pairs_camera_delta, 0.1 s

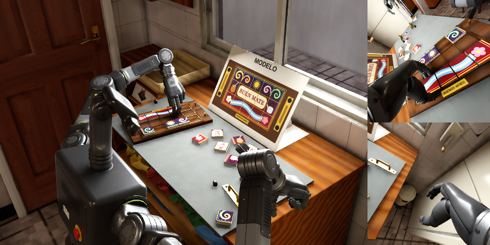R 270 226 1044, 7 83 55, 92 -26 28, 58, tips 15 10 125, 24 83 125, 7 83 126, -10 40 66, -22 39 60. L -45 -61 1726, 9 80 59, -38 -52 77, 47, tips 14 -14 125, 24 -76 125, 6 -76 125, -10 -43 56, -22 -42 51. Base. Camera 1811, -7 -84 -54

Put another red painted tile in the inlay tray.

R: position x=+0 y=+0 z=+0 grip=+1 thumb thumb_x=+0 thumb_y=+0 thumb_z=+0 index index_x=+0 index_y=+0 index_z=+0 middle middle_x=+0 middle_y=+1 middle_z=+0 ring ring_x=+0 ring_y=+0 ring_z=+0 little little_x=+0 little_y=+0 little_z=+0 | L: position x=+0 y=+0 z=+0 grip=+5 thumb thumb_x=+0 thumb_y=+3 thumb_z=+0 index index_x=+0 index_y=-5 index_z=+0 middle middle_x=+0 middle_y=-5 middle_z=+0 ring ring_x=+0 ring_y=+1 ring_z=+0 little little_x=+0 little_y=+0 little_z=+0 | base forward=+0 left=+0 turn_left=+0.0
